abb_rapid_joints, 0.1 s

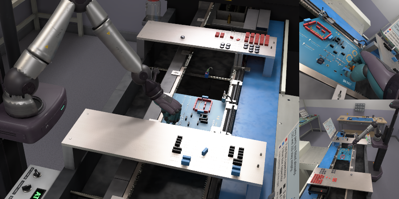R joints -56 46 -33 105 1 2 37, 544 233 172, 2 0 -100, 100 0 2, 0, tips 16 36 124, 16 56 126, 6 44 66, -10 42 59, -22 40 53. Torso joints 744. Base. Camera 826 -1076 1196, -22 79 -57, 96 28 1
MoveAbsJ [-56.1,46.0,-32.7,105.3,1.3,1.9,37.5], vmax, fine, tool0;
g_MoveTo 0.0;
Set_thumb [15.7,35.8,124.5];
Set_index [15.9,56.4,125.9];
Set_middle [6.5,44.1,66.1];
Set_ring [-9.6,41.7,58.6];
Set_little [-21.8,40.2,53.2];
Set_torso [744.5];
Set_base [0.0,0.0,0.0];

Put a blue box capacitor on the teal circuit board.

MoveAbsJ [-56.0,46.5,-32.5,105.3,1.4,1.5,37.6], vmax, fine, tool0;
Set_thumb [16.1,42.9,122.1];
Set_index [17.0,49.2,123.5];
Set_middle [6.4,43.9,66.7];
Set_ring [-9.8,41.0,59.2];
Set_little [-21.6,40.2,53.1];
